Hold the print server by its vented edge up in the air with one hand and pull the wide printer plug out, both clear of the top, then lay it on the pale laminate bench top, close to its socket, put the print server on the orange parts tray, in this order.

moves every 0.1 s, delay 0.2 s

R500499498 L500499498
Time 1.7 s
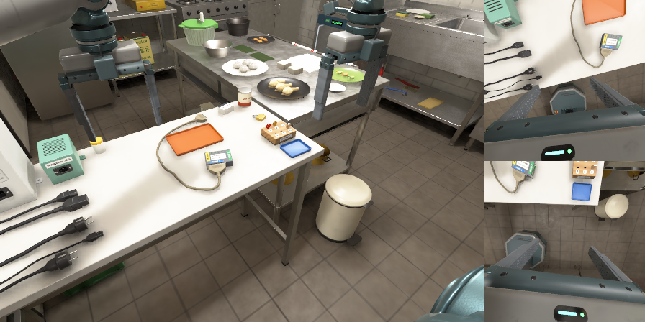C540 R559580389500600500589500546128e615501325 L436582371500600500589500546128e397527296

hold
R502499499
R506499499501502501500
R511500500502503501500
R517501500503504502500
R522502500503505502500
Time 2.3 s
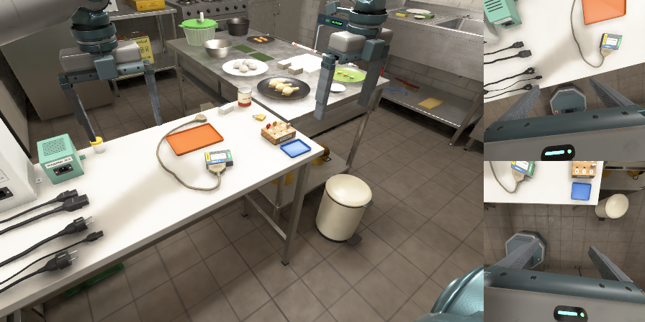C540 R560580389500600500589500545128e616501324 L437582371500600500589500546128e397527296

R525504501503506502500
R527507501504506503500
R529510501504507504500
R529513500504508504500
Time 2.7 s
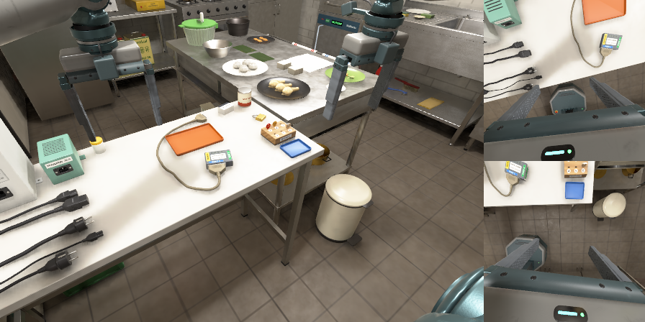C540 R567581389497600503592501540128e622505321 L437582371500600500589500546128e397527296

R529517500504508505500
R525521500504508505500
R520525500504507506500
R514528501504506507500
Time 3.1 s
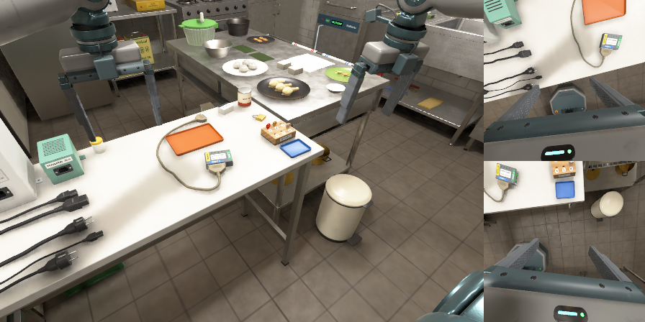C540 R576586390492599508595505532128e631514316 L436582371500600500589500546128e397527296

R507531502504506508500e521555494
R499533504505505508500e516559499
R490534505505504508500e510560504
R480533506505502508500e506560506
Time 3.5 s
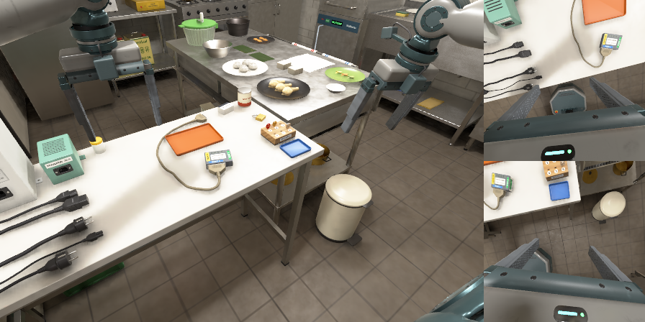C540 R581594391486598513596510526128e640530313 L436582371500600500589500546128e397528296

R471531507505501508500
R463528508505499508500e493562517
R455524509505498508500e488563520
R449519511505497508500e482562524
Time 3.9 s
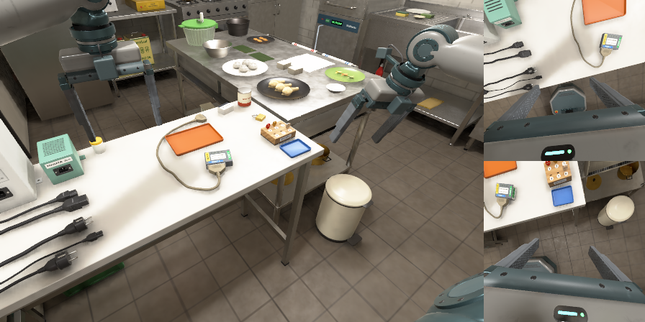C540 R575606394476595519595519524128e643548313 L436582371500600500589500546128e397528296

R444514511506496508500e478555525
R441509511506496507500e474546528
R440504509507495506500e472539528 L499499498
R440500508507495506500e470534528
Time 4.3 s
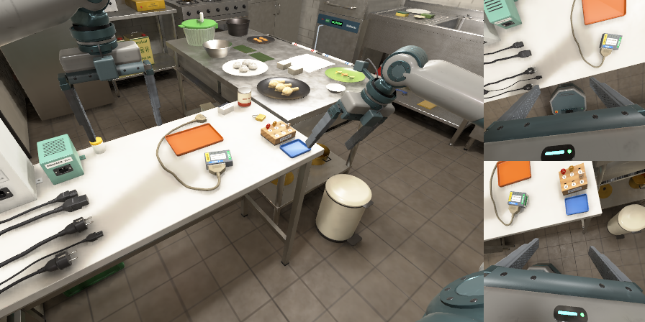C540 R561613397468592523593525527128e639566320 L436582371500600500589500546128e397528296

R442496507507495506500e470530526
R446494505506495505500e471523525
R451492504506495505500e473518522
R457491503505496504500e475515520
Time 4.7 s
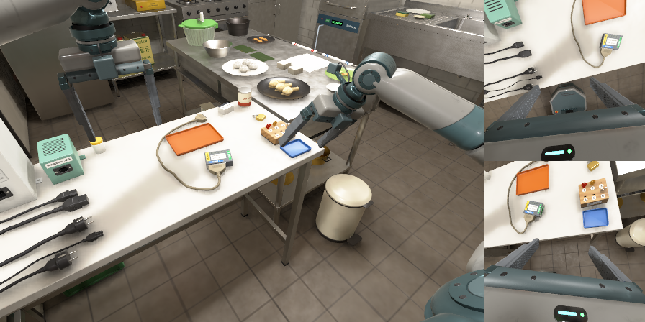C540 R542614400461588527589529534128e630578328 L436582371500600500589500546128e397527296

R463491501505497503500e478511517
R471492500504497502500e482508514
R479493500e487505510
R487495499
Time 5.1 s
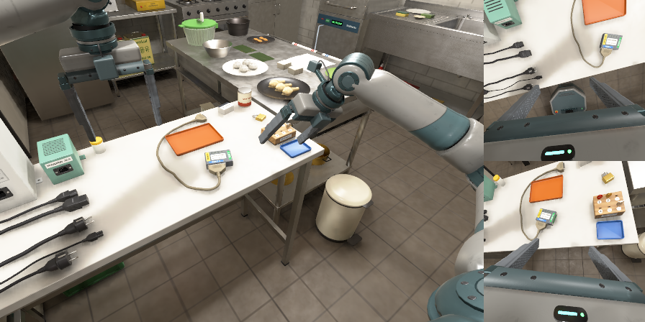C540 R527611402456584530586530540128e622583335 L436582371500600500589500546128e397527296

R493496499501499501500
hold
hold
hold
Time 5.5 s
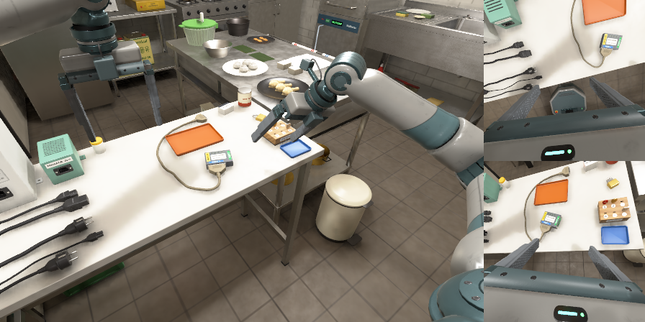C540 R523610402455584531585530542128e619584337 L436582371500600500589500546128e397527296

hold
hold
hold
R500498497
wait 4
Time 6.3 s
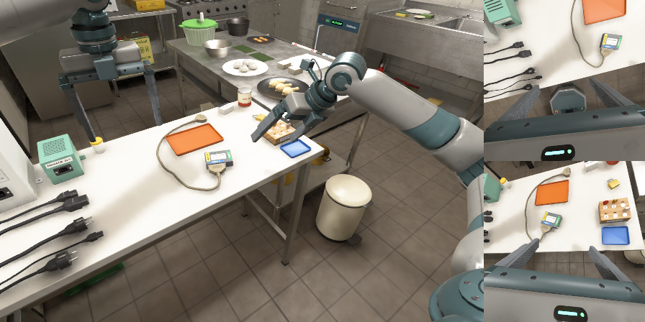C540 R522610402454583531585531543128e620584337 L436582371500600500589500546128e397528296

R487502506499502497488
R474506514498504494500
R458509522497506490500
R449511527497507488500
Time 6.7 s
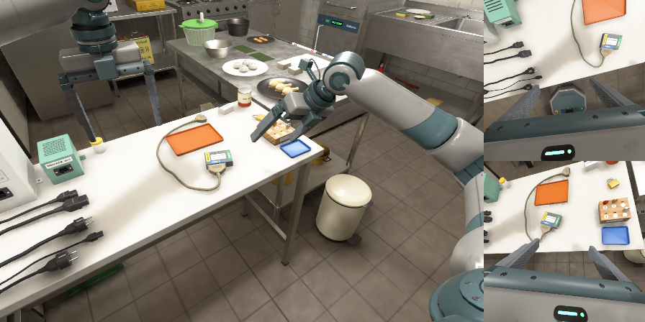C540 R521611403456584531586530542116e618584338 L436582371500600500589500546128e397528296

R445512529497508487500
R444513529497509486500
R445514529497509486500
R446517528497508486500
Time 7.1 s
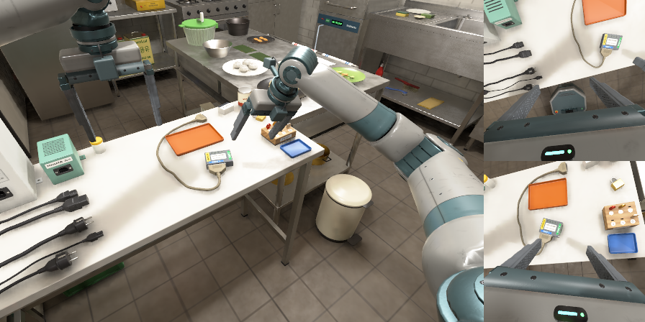C540 R506615412469590530592521534116e597589350 L436582371500600500589500546128e397528296

R449523526497507487500
R454530523498507488500
R462533519498506490500
R471532515499505493500
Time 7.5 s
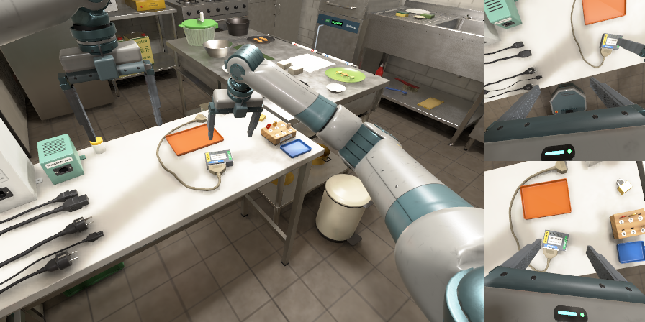C540 R489622421485595528596508525116e570588360 L437582370500600500589500546128e397527296

R482523509500503496500
hold
hold
hold
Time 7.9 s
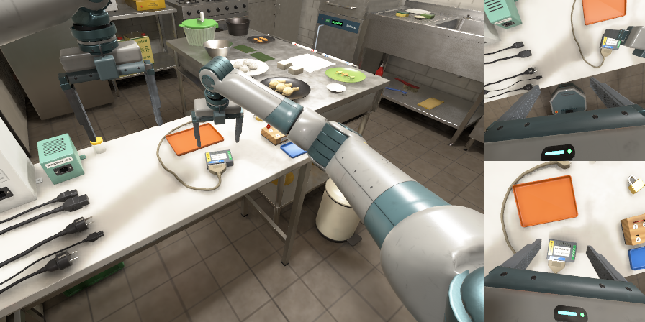C540 R480631426494596526598501520116e552588361 L437582370500600500589500546128e398527295

R499499499
hold
R499505499
R500515498
R501525498
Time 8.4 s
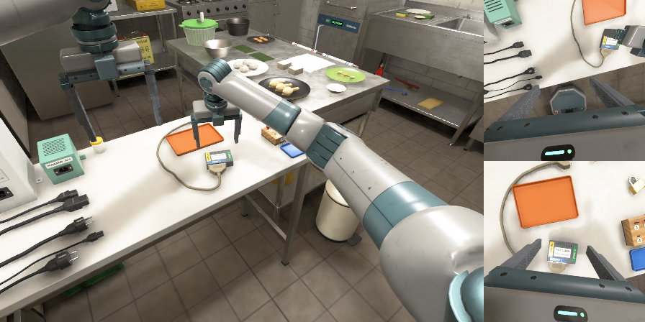C540 R479632426494596527598500520116e551588361 L437582370500600500589500546128e397527296

R502531498501500499500
R501530498
R500526498
R500519498
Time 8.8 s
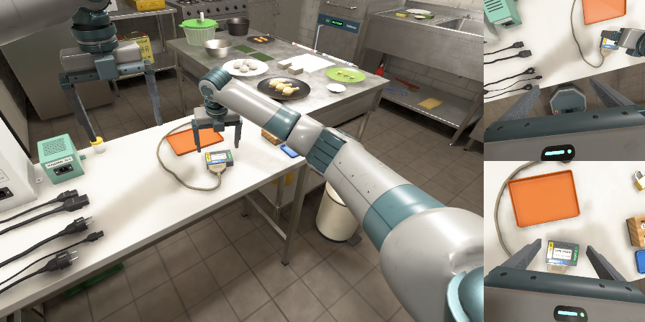C540 R480638426494596527598500520116e552592360 L437582370500600500589500546128e397527296

R500511498
hold
hold
hold
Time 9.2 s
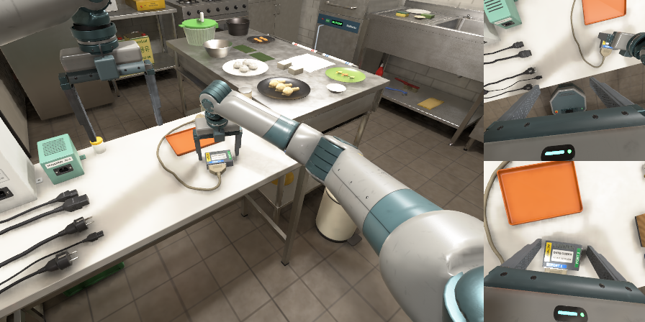C540 R480646426495596527598499520116e552595359 L437582370500600500589500546128e397527296

hold
R500498499500500500460 L499499498500500500460
R500498499500500500460 L499499498500500500460
R500498499500500500460 L500499498500500500464
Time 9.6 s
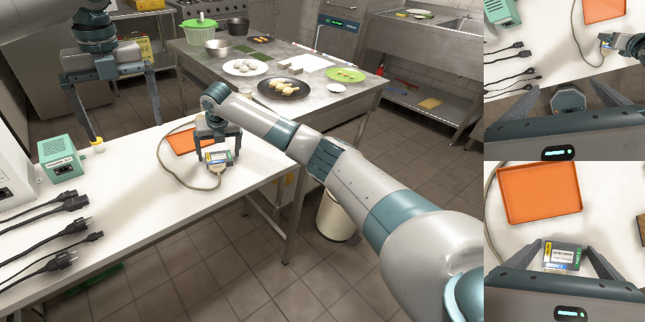C540 R480646426495596528598499520116e552596359 L437582370500600500589500546128e397527296

R499499499500500500490
R499499499500500500490
R499499498500500500490
R499495498 L504503503504501501500
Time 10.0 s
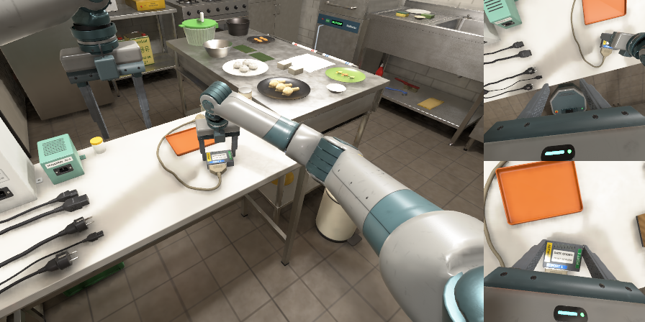C540 R480646426495596527598500520091e552596359 L437582370500600500589500546078e397527296

R500490498e499493503 L512511510509502503500
R500482499 L521519517515504505500
R500475499 L529524522519505507500
R499470501 L533527526521505507500
R498469504 L535529528523506508500
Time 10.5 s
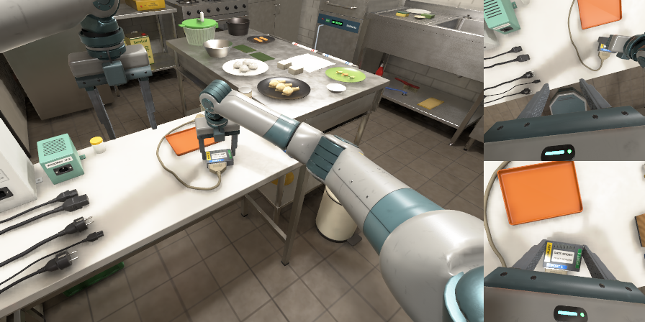C540 R480645426495596527598499520091e552594359 L439584372498600505589499545078e398528296

R497470509499499500500 L535529529523506508500e514512510
R495472514 L536528529524506508500e517512511
R494474518 L536527528524506507500e519514512
R492476520 L537527528524506507500e522518513
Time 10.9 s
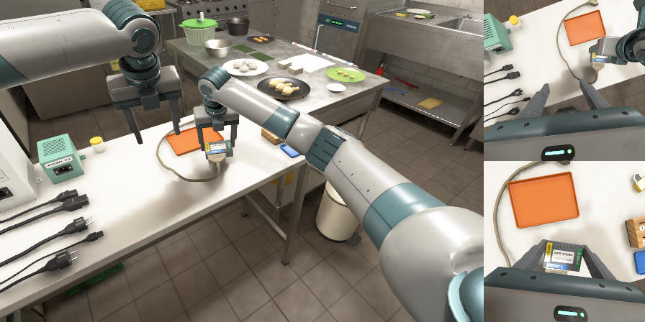C540 R479636428495596527598500520091e551589361 L450594383489595531592498539078e400531298

R493478520 L536527529523507507500
R493481517 L537526530523507508500
R496485513501499501500 L537525533524507508500
L536525535524506508500e537532516
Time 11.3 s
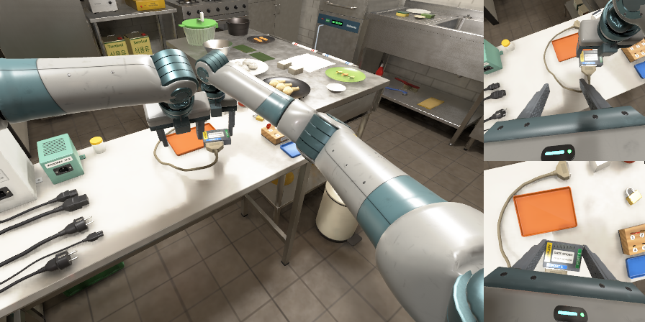C540 R477628434494596526598500521091e544582363 L462603392484583554595497532078e407536302

R499494502 L534523535523506507500e538534515
R499497499500500500500 L530521533520505507500
L522515526516504505500
L512508515
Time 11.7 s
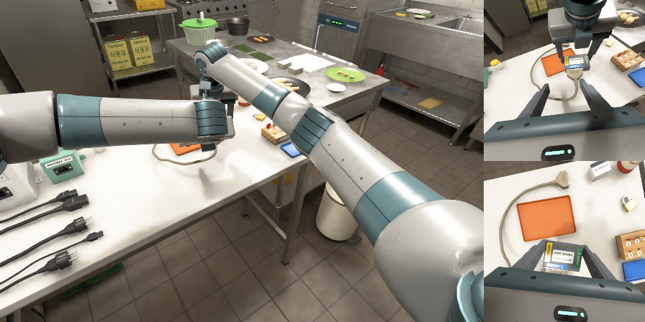C540 R476625438494596527598500522091e542579363 L473612404482565574597498525078e418545307

hold
hold
L500499499
hold
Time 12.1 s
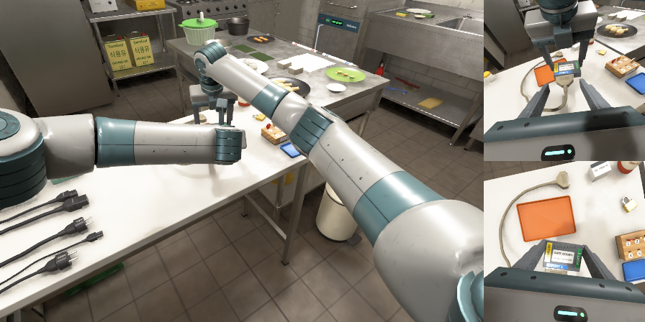C540 R476625438494596527598500522091e541579363 L479616410482554582598500522078e425552309

L499500500
L498504506
L496508513501501500500
L495512519
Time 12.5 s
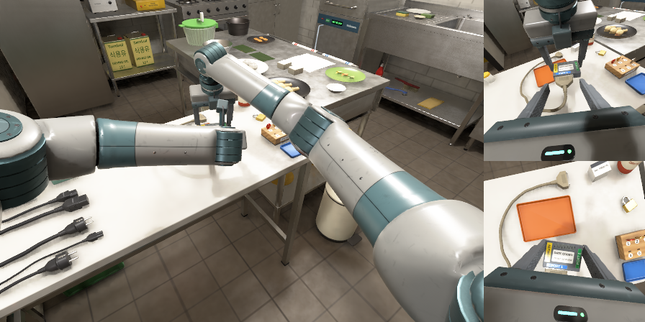C540 R476625438494596527598500522091e541579363 L479617411482553583598500521078e425552309

L494513521
L495512519e512515502
L496510516e513510502
L497505510e509506501
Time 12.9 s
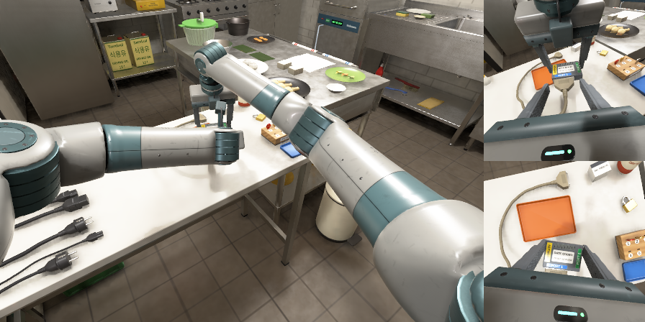C540 R476625438494596527598500522091e541579363 L478620416483553583598500521078e427556310

Le506505501
L499499501500500500500
hold
hold
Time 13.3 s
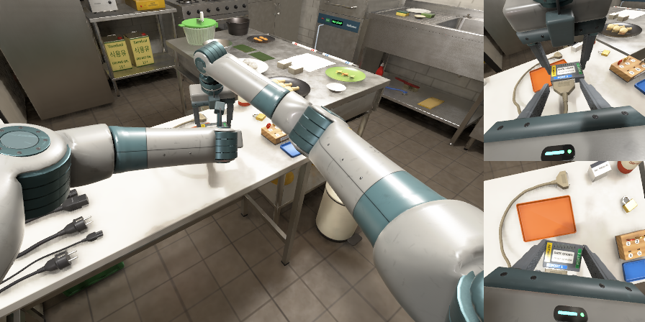C540 R476625438494596527598500522091e541579363 L477623421483553583598500521078e430558310

hold
L499499498500500500460
L499499498500500500460
L499499498500500500460
L500498498500500500460
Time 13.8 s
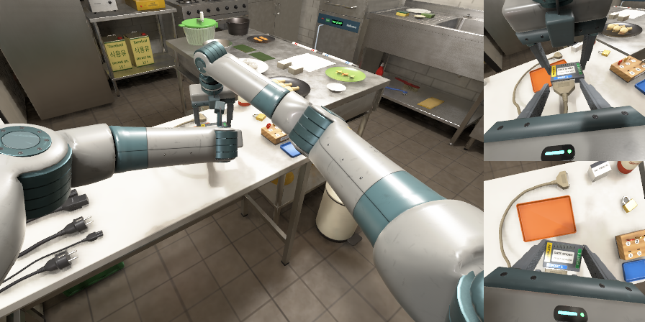C540 R476625438494596527598500522091e541579363 L477623421483553583598500521077e430558310

L500498498500500500490
L500498498500500500490
L501498497500500500490
L501499494
L502499491
L502499488
L503499486
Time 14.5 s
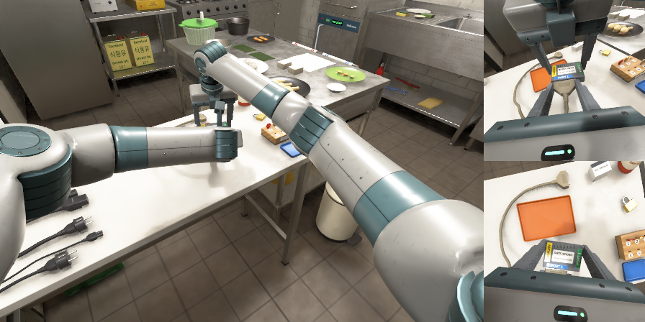C540 R476625438494596526598500522091e541579363 L477623421482553583598500521054e430558310

L504499483
L506499479
L507499475
L507499475
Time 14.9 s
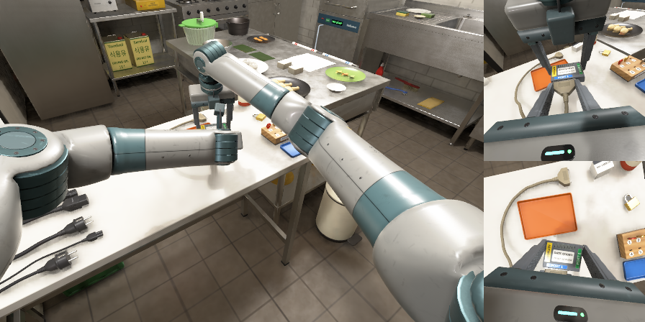C540 R476625436494597524597500523091e541579363 L477623419482552584598500521054e428558310

hold
hold
hold
L500499498
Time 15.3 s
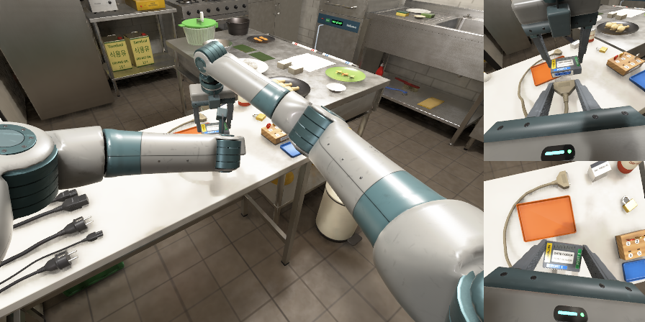C540 R476625438494596526598500522091e541579363 L479623413483553583598500521054e426557309

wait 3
L499498497
L499497497
L499497497
hold
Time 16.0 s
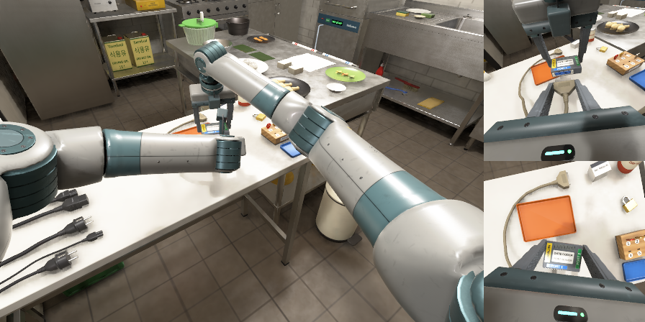C540 R476625438494596526598500522091e541579363 L479623412483553583598500521054e426557309

hold
R493500504503498501500 L493508504
R485502511506496502500 L486519511e502514500
R476504518509493503500 L479529517
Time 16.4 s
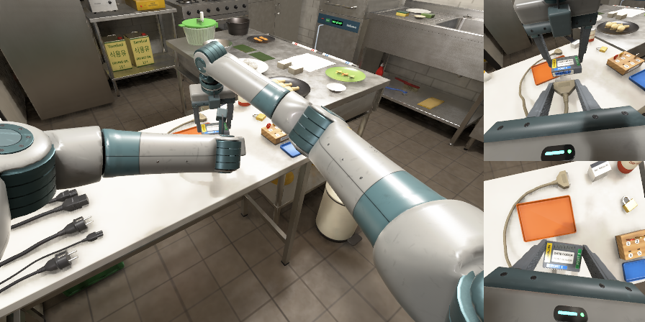C540 R476625438494596526598500522091e541579363 L479623412483553583598500521054e426556309

R471506523511492504500 L476534519501500500500
R468506525512491504500 L475536519
R466507526513490504500 L476534518
R466506526513490504500 L482529513
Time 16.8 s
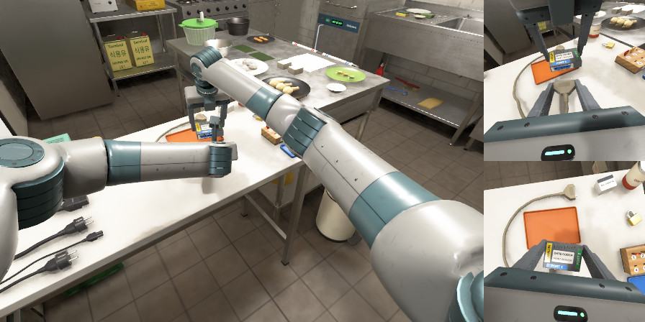C540 R469627444488593534596501529091e538580362 L472632418482553583598500521054e426562309

R466506525513490505500 L489524508e507521498
R470505523513491504500 L495519503e510516500
R474504519511492504500 L498514500
R483501512 L499509498
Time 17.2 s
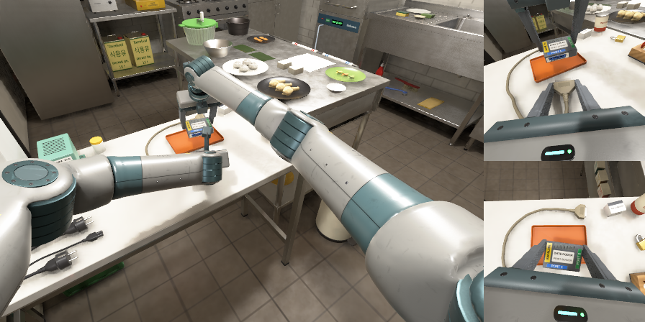C540 R458630453480587544592501539091e531581361 L467642422482553583598500521054e426571308

hold
hold
hold
R500498498501500500500
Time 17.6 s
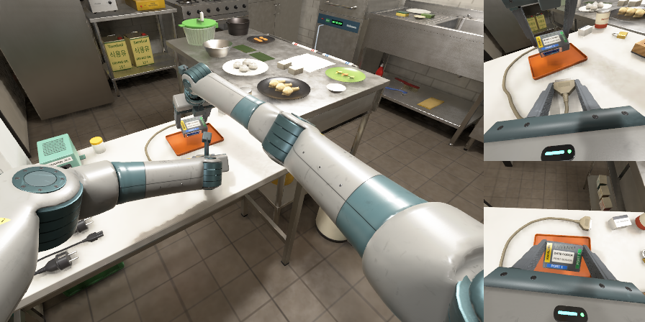C540 R453631457475583550590501544091e526581360 L467646423482552583598500521054e428573308

hold
hold
R500498498
R500498498500500500505 L500499499500500500524
hold
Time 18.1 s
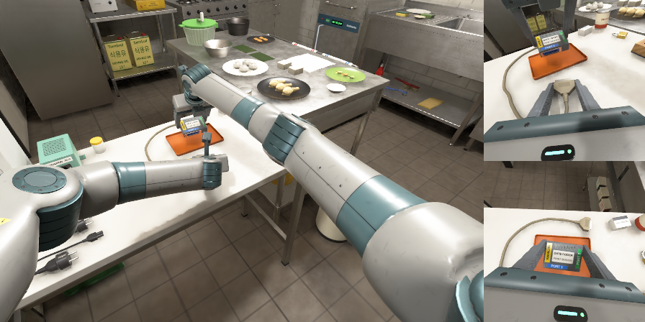C540 R452631458475583550590500544091e527582360 L467646423482552583598500521054e428574308

hold
L498499499
L499494496
L500484490
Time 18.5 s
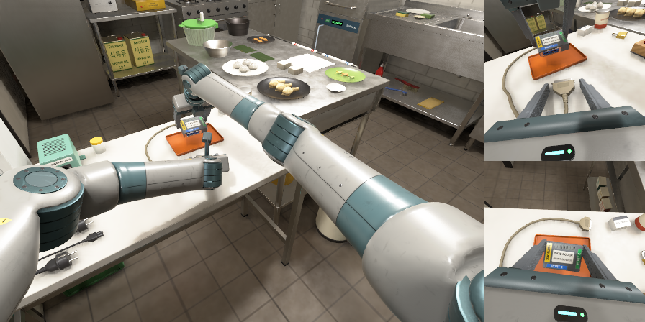C540 R452631458475583550590500544091e526582360 L467646423482552583598500521078e428574308

R500504496 L499472483
R501514492 L494464475e474470498
R502523491 L484462469
R502526493 L470464464
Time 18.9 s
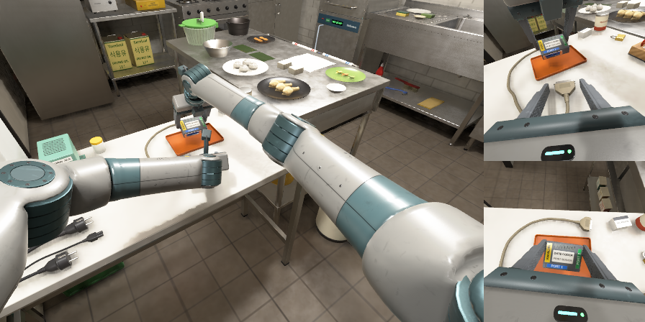C540 R452632457475583550590500544091e526582360 L467642420482552583598500521078e425571308

R500524496 L460467461e446469485
R499519499 L453468459e444469481
R498516500 L454469459e446471478
R498513502 L457472461e451474477
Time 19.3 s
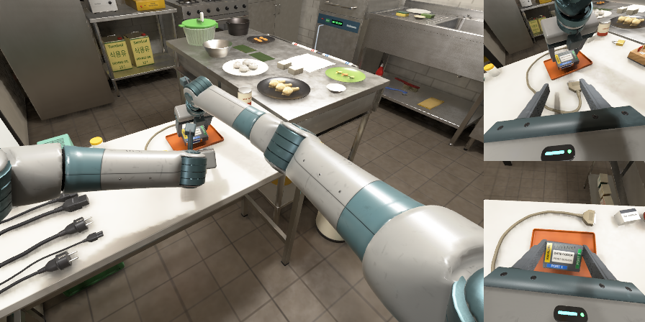C540 R453641456475583550590500544091e527587359 L458630409482552583598500521078e411560305

R499511501 L467479470e462481480
R499508500 L479487482
L490494491
R501501499
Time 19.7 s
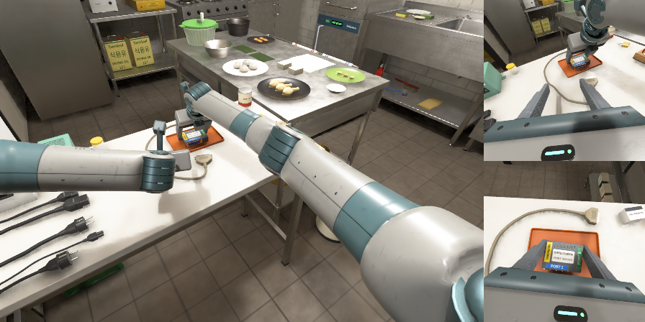C540 R452644458475583550590500544091e525587358 L446621398483552584598500521078e395551299

hold
hold
hold
hold
L500500500
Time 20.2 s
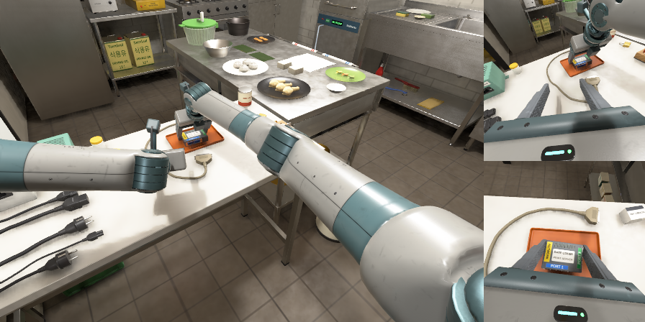C540 R452645458475583550590500544091e524587358 L444620397482552583598500521078e392549297

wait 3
R501500498500500500525
hold
L500499499
hold
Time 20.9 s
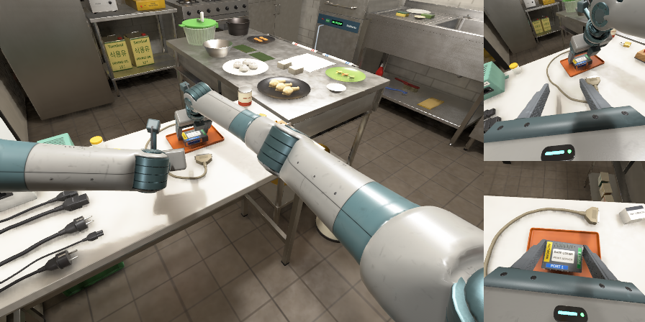C540 R452645458475583550590500544108e524587358 L444620397482552583598500521078e392549297

R500496498
R500486498
R500472498e500485503 L500499499
R501456496e506479506
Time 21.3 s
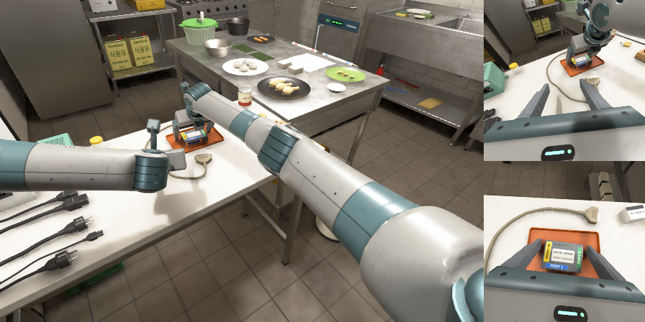C540 R452645458475583550590500544116e524587358 L444620397482552583598500521078e392549297

R503445494
R504438491
R505436488
R505438488
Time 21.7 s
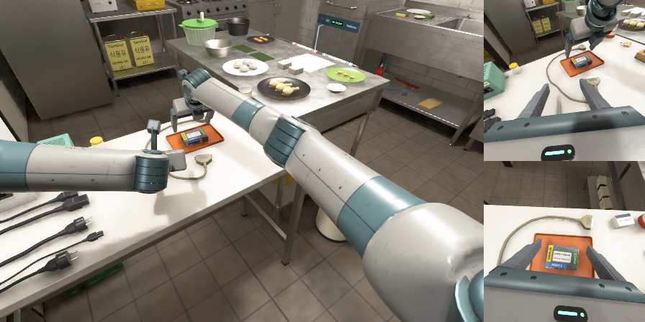C540 R453632457475583551590500544116e527583360 L444621397482552583598500521078e392549297

R505446488
R504462491499500500500
hold
hold
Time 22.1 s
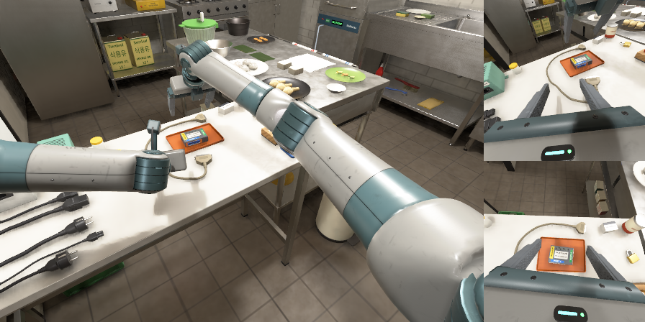C540 R454613454475583550590500544116e532576362 L444621397482552583598500521078e392549297

hold
hold
hold
hold
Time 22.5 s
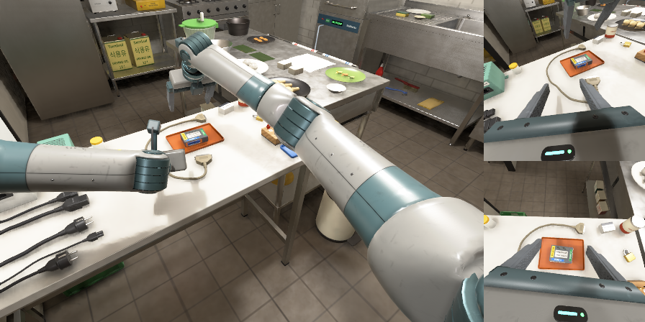C540 R455611453475583550590500544116e533574363 L444621397482552583598500521078e392549297

hold
hold
hold
hold
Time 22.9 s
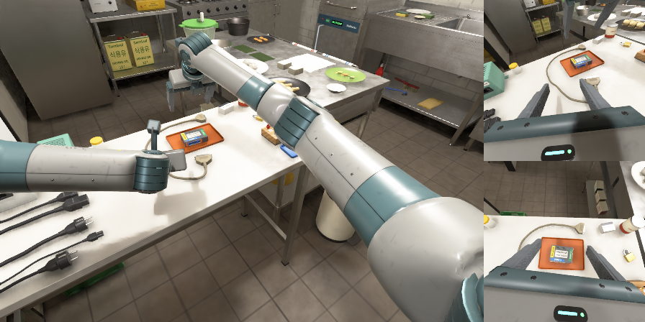C540 R455610453475583550590500544116e533574363 L444621397482552583598500521078e392549297

hold
hold
hold
hold
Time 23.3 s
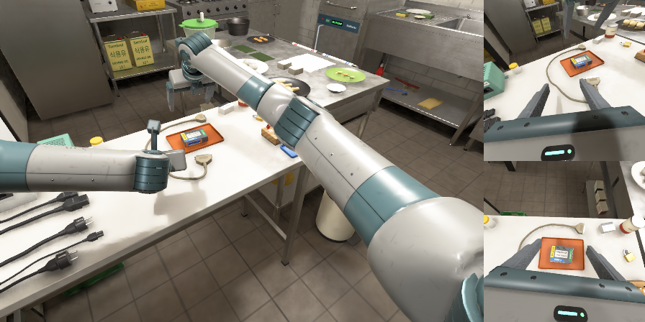C540 R455610453475583550590500544116e533574363 L444621397482552583598500521078e392549297

done
